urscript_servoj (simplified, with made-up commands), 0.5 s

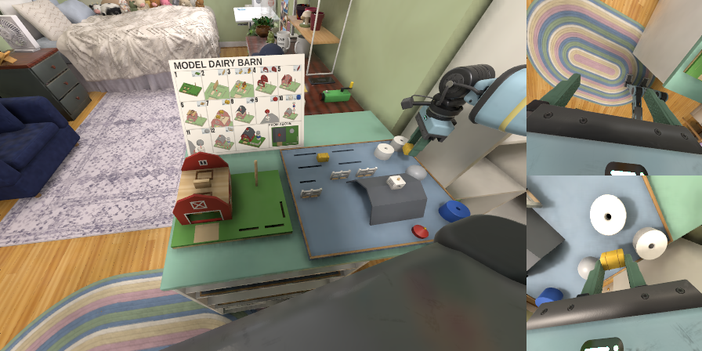R joints 119 75 -96 71 -89 84 -60, 486 -621 69, 1 -1 -100, 83 -56 1, 35. L joints 149 78 -104 119 103 -100 41, 403 397 205, 0 0 -100, 0 -100 0, 110. Torso joints 380. Base. Head -18 50. Camera 197 -24 478, 61 -20 -77, -31 -95 0
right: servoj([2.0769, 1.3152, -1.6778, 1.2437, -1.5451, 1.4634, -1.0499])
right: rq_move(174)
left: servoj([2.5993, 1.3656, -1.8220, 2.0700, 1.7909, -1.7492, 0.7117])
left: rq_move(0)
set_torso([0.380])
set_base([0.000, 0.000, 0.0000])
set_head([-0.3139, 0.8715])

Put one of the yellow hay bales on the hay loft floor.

right: servoj([2.1573, 1.3106, -1.6931, 1.6178, -1.5576, 1.5256, -0.4700])
right: rq_move(199)
